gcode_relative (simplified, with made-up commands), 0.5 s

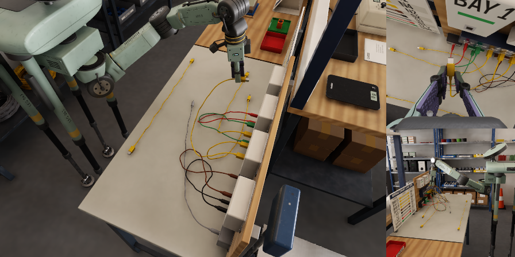R 773 142 1097, 19 6 -98, 27 -96 0, 16. Base. Camera 882 -548 1664, -23 56 -79, 92 38 0

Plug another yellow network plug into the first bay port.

G91 G1 X48.4 Y-10.0 Z-4.7 A0.1 B0.2 C-12.4 S0.0
